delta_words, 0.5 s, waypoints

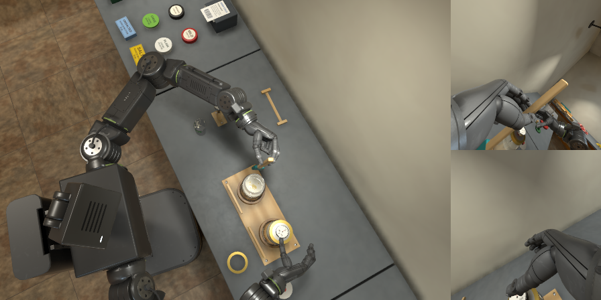R 210 930 -15, 18 45 88, 98 2 -21, 76, tips 13 -5 105, 18 83 105, 3 84 105, -11 84 102, -23 84 88. L 113 806 207, -3 13 -99, -100 -2 3, 9, tips 13 -29 104, 19 -50 105, 5 -50 104, -8 -36 47, -18 -35 43. Base. Camera 2009, 0 96 28, 100 0 0

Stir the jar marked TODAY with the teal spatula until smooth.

R right 0 open 1t500499500m500500500r500500500l500500500 L left 12 down 3 near 17 tipnear 7 cw 2 tipright 1 close 9t504479492i499512496m500508496r500500500l500500500 B500500500
